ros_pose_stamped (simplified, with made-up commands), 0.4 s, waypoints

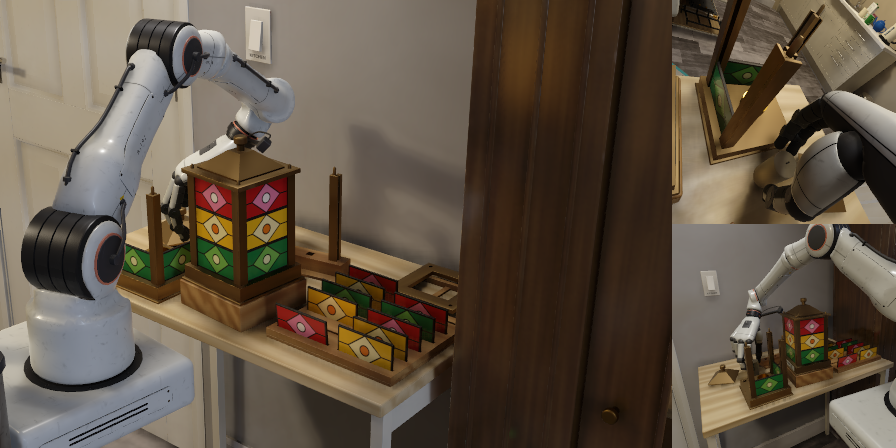R 546 312 66, 0 0 -100, -77 64 0, 55, tips 21 28 176, 33 104 178, 9 104 178, -14 57 94, -30 56 84. Base. Camera -649 -1172 850, 68 63 -38, 69 -73 1
pose: {position: {x: 0.5463, y: 0.3117, z: 0.0662}, orientation: {x: 0.424, y: -0.906, z: 0.001, w: 0.002}}
gripper: {position: 0.0550}
thumb: {thumb_x: 0.0214, thumb_y: 0.0281, thumb_z: 0.1764}
index: {index_x: 0.0334, index_y: 0.1042, index_z: 0.1783}
middle: {middle_x: 0.0092, middle_y: 0.1045, middle_z: 0.1777}
ring: {ring_x: -0.0144, ring_y: 0.0570, ring_z: 0.0940}
little: {little_x: -0.0300, little_y: 0.0558, little_z: 0.0843}
base: {forward: 0.0000, left: 0.0000, turn_left: 0.000}

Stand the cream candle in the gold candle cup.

pose: {position: {x: 0.5464, y: 0.3117, z: 0.0667}, orientation: {x: 0.423, y: -0.906, z: 0.001, w: 0.001}}
gripper: {position: 0.0449}
thumb: {thumb_x: 0.0214, thumb_y: 0.0331, thumb_z: 0.1764}
index: {index_x: 0.0334, index_y: 0.0979, index_z: 0.1783}
middle: {middle_x: 0.0092, middle_y: 0.0995, middle_z: 0.1777}
ring: {ring_x: -0.0142, ring_y: 0.0568, ring_z: 0.0936}
little: {little_x: -0.0303, little_y: 0.0561, little_z: 0.0834}
base: {forward: 0.0000, left: -0.0001, turn_left: 0.000}
